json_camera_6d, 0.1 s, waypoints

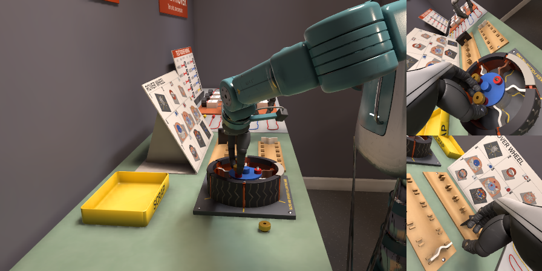R 212 -79 1273, 2 96 28, -98 8 -20, 24, tips 15 27 124, 24 66 125, 6 66 125. L 84 72 857, 2 96 27, 10 26 -96, 28, tips 15 -25 124, 24 -68 125, 7 -68 125. Base. Camera 387, -2 -96 -27
{"right": {"position": [0.212, -0.079, 1.273], "rotation": [0.211, 0.264, -0.941, -0.977, 0.081, -0.197], "gripper": 0.024, "thumb": [0.015, 0.027, 0.124], "index": [0.024, 0.066, 0.125], "middle": [0.006, 0.066, 0.125]}, "left": {"position": [0.084, 0.072, 0.857], "rotation": [0.995, -0.048, 0.088, 0.097, 0.263, -0.960], "gripper": 0.028, "thumb": [0.015, -0.025, 0.124], "index": [0.024, -0.068, 0.125], "middle": [0.007, -0.068, 0.125]}, "base": [0.000, 0.000, 0.000]}

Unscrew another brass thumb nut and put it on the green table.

{"right": {"position": [0.211, -0.079, 1.272], "rotation": [0.211, 0.264, -0.941, -0.977, 0.081, -0.197], "gripper": 0.024, "thumb": [0.015, 0.027, 0.124], "index": [0.024, 0.066, 0.125], "middle": [0.006, 0.066, 0.125]}, "left": {"position": [0.084, 0.072, 0.859], "rotation": [0.995, 0.004, -0.100, -0.097, 0.271, -0.958], "gripper": 0.027, "thumb": [0.015, -0.026, 0.125], "index": [0.024, -0.068, 0.125], "middle": [0.007, -0.068, 0.125]}, "base": [0.000, 0.000, 0.000]}
